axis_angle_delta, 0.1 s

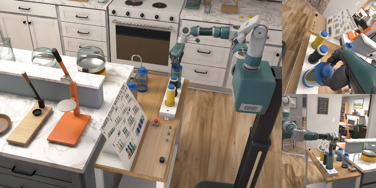R 408 -446 1074, -1 0 -100, 47 88 -1, 33, tips 15 22 124, 24 70 125, 6 71 126, -9 40 59, -21 40 53. Base. Camera 416 1377 2185, 10 -79 -60, -99 -14 2

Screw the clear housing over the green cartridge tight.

position: 0.0 0.0 0.1; rotation: 0.00 -0.02 -1.00 27.5; gripper: 1.8; thumb: 0.5 4.3 -1.8; index: -0.3 -2.2 -0.7; middle: -0.1 -2.3 -0.9; ring: 0.0 0.1 -0.2; little: 0.0 0.1 -0.1
base: 0.0 0.0 0.0
